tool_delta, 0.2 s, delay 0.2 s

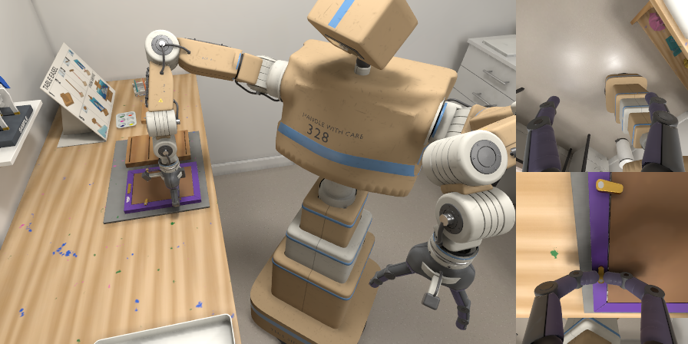R -268 834 776, 0 100 0, -17 0 99, 5, tips 0 -12 129, 0 9 129. L 280 574 291, 0 100 0, -86 0 52, 126, tips 0 75 146, 0 -74 147. Base. Camera 857, 0 67 74, 100 0 0

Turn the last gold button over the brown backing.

R499504500500500567495t500503499i500495498 L500500500 B500500500
